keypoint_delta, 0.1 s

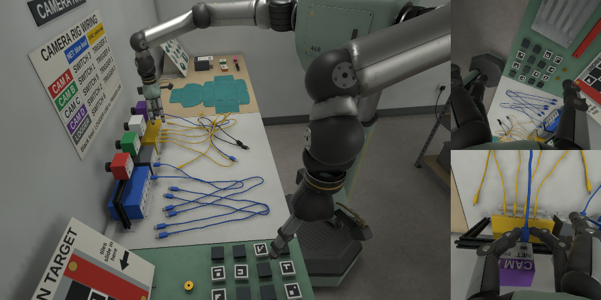R -347 614 1080, 1 100 -1, 24 -2 -97, 11, tips 0 -16 144, 23 78 145, 0 13 146, -23 80 145. L 135 457 300, -1 100 0, -92 -1 -40, 126, tips 0 76 145, 23 -102 129, 0 -74 147, -23 -102 129. Base. Camera 791, -3 62 78, 100 5 0

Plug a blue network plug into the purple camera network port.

R494500500503501489498501509t500514494i500500500m500479491r500501500 L500500500501500500501500500t500500500i500500501r500500501 B500500500
